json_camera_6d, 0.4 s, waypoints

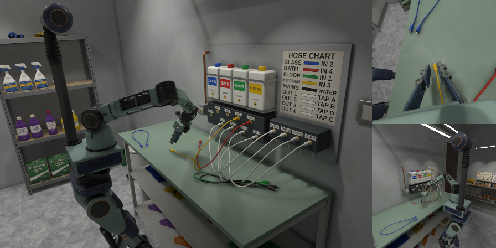R -77 105 1639, -37 67 64, 68 -27 68, 23. Base. Camera 700, -6 -95 -32
{"arm": {"position": [-0.077, 0.105, 1.639], "rotation": [-0.634, -0.685, 0.358, 0.680, -0.274, 0.680], "gripper": 0.023}, "base": [0.000, 0.000, 0.000]}

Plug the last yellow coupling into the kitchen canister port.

{"arm": {"position": [-0.081, 0.156, 1.664], "rotation": [-0.643, -0.686, 0.342, 0.668, -0.283, 0.688], "gripper": 0.023}, "base": [0.000, 0.000, 0.000]}
